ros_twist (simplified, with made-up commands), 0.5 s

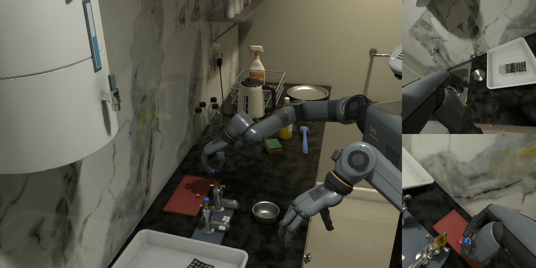R 626 -300 1030, 1 -1 -100, 94 -34 1, 10, tips 17 34 122, 25 61 124, 6 60 124, -13 42 57. L 523 307 1208, 0 0 -100, -100 0 0, 96, tips 17 13 122, 29 -106 123, 6 -107 125, -18 -107 121. Base. Camera 890 1052 1895, -14 -88 -46, -98 19 -5

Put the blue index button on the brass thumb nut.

right_twist: {linear: {x: -0.006, y: 0.093, z: -0.004}, angular: {x: 0.00, y: 0.00, z: 0.00}}
right_gripper: {position: 0.000}
right_thumb: {thumb_x: 0.000, thumb_y: 0.000, thumb_z: 0.000}
right_index: {index_x: 0.000, index_y: 0.000, index_z: 0.000}
right_middle: {middle_x: 0.000, middle_y: -0.003, middle_z: -0.001}
right_ring: {ring_x: 0.000, ring_y: 0.003, ring_z: -0.003}
left_twist: {linear: {x: 0.000, y: 0.000, z: 0.000}, angular: {x: 0.00, y: 0.00, z: 0.00}}
left_gripper: {position: 0.096}
left_thumb: {thumb_x: 0.000, thumb_y: 0.000, thumb_z: 0.000}
left_index: {index_x: 0.000, index_y: 0.000, index_z: 0.000}
left_middle: {middle_x: 0.000, middle_y: 0.000, middle_z: 0.000}
left_ring: {ring_x: 0.000, ring_y: 0.000, ring_z: 0.000}
cmd_vel: {linear: {x: 0.000, y: 0.000}, angular: {z: 0.000}}
